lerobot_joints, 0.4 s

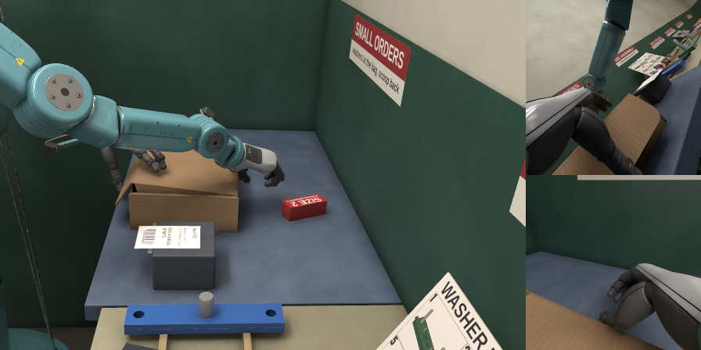R joints 47 6 -47 42 37 -22 46, 642 -50 61, 15 58 -80, 98 -19 4, 29, tips 14 25 124, 21 69 125, 4 69 125. L joints 3 14 -45 96 -8 -9 16, 392 -49 74, 47 -42 -78, -56 54 -63, 96, tips 15 21 119, 21 -111 121, 4 -111 123. Torso joints 378. Base. Camera 372 -1062 561, 24 87 -42, 97 -24 7
{"right_j1.pos": 46.9, "right_j2.pos": 5.9, "right_j3.pos": -46.8, "right_j4.pos": 41.9, "right_j5.pos": 37.0, "right_j6.pos": -22.2, "right_j7.pos": 46.5, "right_grip.pos": 31, "right_thumb_x.pos": 14.4, "right_thumb_y.pos": 25.0, "right_thumb_z.pos": 124.3, "right_index_x.pos": 21.3, "right_index_y.pos": 69.2, "right_index_z.pos": 125.0, "right_middle_x.pos": 3.7, "right_middle_y.pos": 69.5, "right_middle_z.pos": 125.1, "left_j1.pos": 2.7, "left_j2.pos": 14.0, "left_j3.pos": -45.5, "left_j4.pos": 95.7, "left_j5.pos": -8.2, "left_j6.pos": -8.9, "left_j7.pos": 16.1, "left_grip.pos": 100, "left_thumb_x.pos": 15.4, "left_thumb_y.pos": 21.1, "left_thumb_z.pos": 119.3, "left_index_x.pos": 21.4, "left_index_y.pos": -110.6, "left_index_z.pos": 121.3, "left_middle_x.pos": 4.3, "left_middle_y.pos": -111.5, "left_middle_z.pos": 122.6, "t1.pos": 378.4, "forward.pos": 0.0, "left.pos": 0.0, "turn_left.pos": 0.0}

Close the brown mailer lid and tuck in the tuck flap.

{"right_j1.pos": 46.6, "right_j2.pos": 5.9, "right_j3.pos": -46.7, "right_j4.pos": 42.2, "right_j5.pos": 36.3, "right_j6.pos": -22.2, "right_j7.pos": 46.9, "right_grip.pos": 36, "right_thumb_x.pos": 15.4, "right_thumb_y.pos": 19.9, "right_thumb_z.pos": 124.3, "right_index_x.pos": 21.1, "right_index_y.pos": 68.5, "right_index_z.pos": 125.1, "right_middle_x.pos": 3.8, "right_middle_y.pos": 69.0, "right_middle_z.pos": 125.3, "left_j1.pos": 3.4, "left_j2.pos": 14.4, "left_j3.pos": -45.9, "left_j4.pos": 96.1, "left_j5.pos": -7.9, "left_j6.pos": -9.2, "left_j7.pos": 16.2, "left_grip.pos": 100, "left_thumb_x.pos": 11.4, "left_thumb_y.pos": 13.1, "left_thumb_z.pos": 121.3, "left_index_x.pos": 21.3, "left_index_y.pos": -110.3, "left_index_z.pos": 121.3, "left_middle_x.pos": 4.3, "left_middle_y.pos": -111.5, "left_middle_z.pos": 122.5, "t1.pos": 378.5, "forward.pos": -0.1, "left.pos": 0.0, "turn_left.pos": 0.0}
